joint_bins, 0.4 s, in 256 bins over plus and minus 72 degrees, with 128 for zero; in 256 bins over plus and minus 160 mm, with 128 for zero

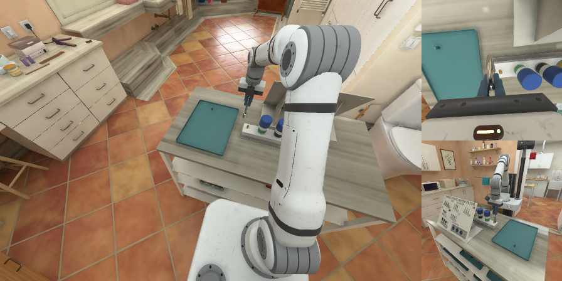R joints -15 34 88 0 59 -161, 628 150 1025, -1 -1 -100, -6 -100 1, 10. Torso joints 529. Camera -6 169 1551, 56 15 -81, 26 -96 0

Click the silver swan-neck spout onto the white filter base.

131 122 143 129 119 125 0 128
